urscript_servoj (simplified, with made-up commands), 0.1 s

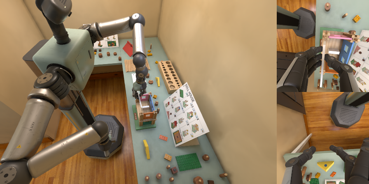R joints 99 86 -117 137 -77 -13 35, 299 -372 190, -1 0 -100, -26 97 1, 37, tips 0 -29 145, 23 102 129, 0 26 147, -23 101 131. L joints 107 10 -110 103 -68 16 18, 450 -6 270, -6 -1 -100, 96 26 -6, 0, tips 0 11 144, 23 -7 146, 0 -7 147, -23 -7 147. Torso joints 843. Base. Camera 489 -596 1035, -4 63 -78, 100 9 2
right: servoj([1.7198, 1.5043, -2.0494, 2.3987, -1.3380, -0.2285, 0.6066])
right: rq_move(180)
right: set_thumb([0.000, -0.029, 0.145])
right: set_index([0.023, 0.102, 0.129])
right: set_middle([0.000, 0.026, 0.147])
right: set_ring([-0.023, 0.101, 0.131])
left: servoj([1.8709, 0.1710, -1.9284, 1.8039, -1.1889, 0.2772, 0.3139])
left: rq_move(255)
left: set_thumb([0.000, 0.011, 0.144])
left: set_index([0.023, -0.007, 0.146])
left: set_middle([0.000, -0.007, 0.147])
left: set_ring([-0.023, -0.007, 0.147])
set_torso([0.843])
set_base([0.000, 0.000, 0.0000])

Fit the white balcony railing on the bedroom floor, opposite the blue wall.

right: set_thumb([0.000, -0.028, 0.145])
right: set_index([0.023, 0.103, 0.130])
right: set_ring([-0.023, 0.103, 0.128])
left: servoj([1.8598, 0.1656, -1.9378, 1.7945, -1.1826, 0.2688, 0.3002])
left: set_thumb([0.000, -0.008, 0.135])
left: set_index([0.023, 0.005, 0.141])
left: set_middle([0.000, 0.008, 0.140])
left: set_ring([-0.023, 0.006, 0.141])
set_base([0.000, 0.000, -0.0005])
